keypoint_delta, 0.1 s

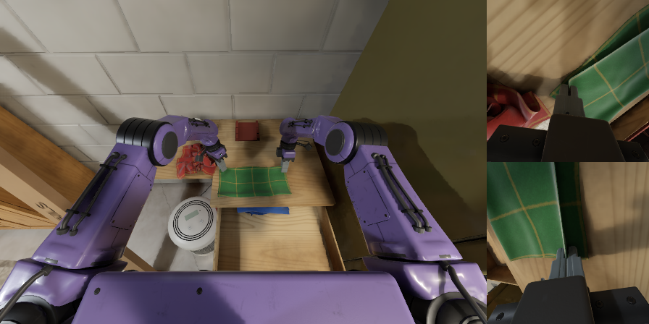R 196 660 431, 0 94 -34, -1 34 94, 5. L -99 658 436, 24 94 -24, 66 -34 -67, 2. Base. Head 0 54. Camera 1530, 0 81 58, 100 0 0

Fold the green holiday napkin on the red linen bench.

R500500500500502506500499497 L499500500498502503504499497 B500500500 E500499
